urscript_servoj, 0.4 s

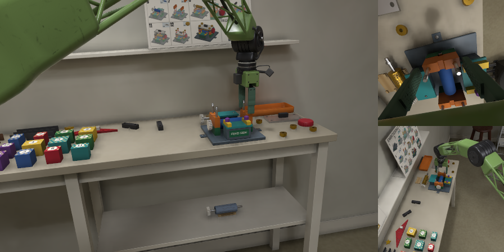R joints 9 62 61 0 57 48, 1089 -166 93, 0 1 -100, -84 -54 0, 81. Torso joints 681. Base. Camera 50 -381 382, 87 38 -32, 38 -92 -5
servoj([0.1616, 1.0811, 1.0629, 0.0063, 0.9978, 0.8369])
rq_move(55)
set_torso([0.681])
set_base([0.000, 0.000, 0.0000])

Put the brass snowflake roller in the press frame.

servoj([0.1391, 1.0460, 1.0260, 0.0650, 1.0196, 0.8302])
rq_move(151)
set_base([0.000, 0.000, 0.0003])
